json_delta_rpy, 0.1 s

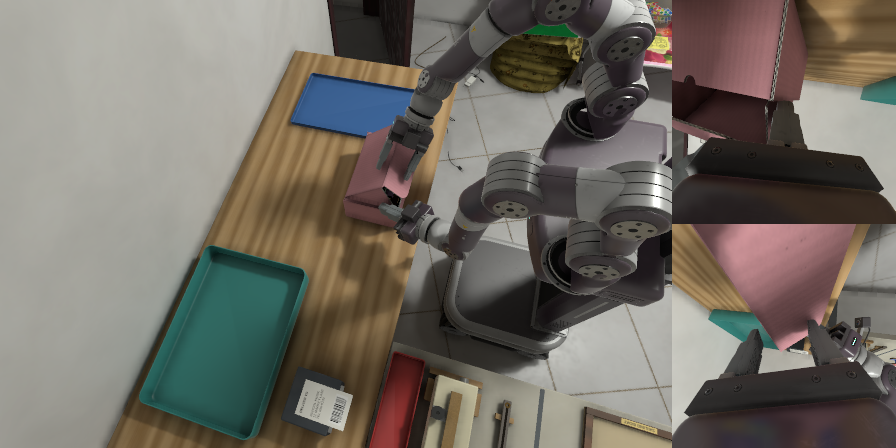R 479 39 194, 25 59 -77, -95 -2 -32, 64. L 479 116 117, 86 -34 -37, 37 93 0, 0. Base. Camera 357 572 1056, 22 -37 -90, -94 -32 -11

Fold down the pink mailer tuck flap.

{"right": {"position": {"x": 0.0, "y": 0.4, "z": -3.4}, "rotation": {"roll": 0.0, "pitch": -3.6, "yaw": 0.0}, "grip": 0.61}}
